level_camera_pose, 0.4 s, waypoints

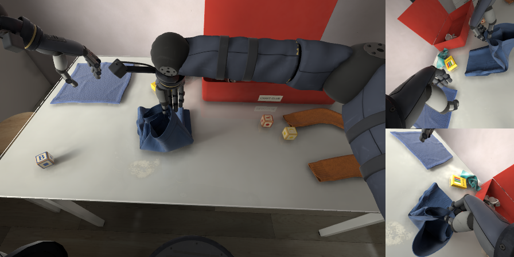R -76 392 371, -1 98 -20, -20 19 96, 0, tips 19 47 122, 24 60 126, 3 52 124, -12 50 122, -28 52 110. L -318 339 452, 0 100 0, -77 0 -64, 50, tips 15 -15 124, 21 -79 125, 4 -79 125, -13 -80 122, -28 -82 109. Base. Head 6 52. Camera 531, 0 79 61, 100 0 0
R481598343499598480480519596000t500500500i500500500m500500500r500500500l500500500 L421585363500600500423500436050t500500500i500500500m500500500r500500500l500500500 B500500500 E500500

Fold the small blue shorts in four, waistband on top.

R481599348499598478479521596000t502531480i496475488m501493496r500501500 L420585363500600500423500437050 B501500500 E500499
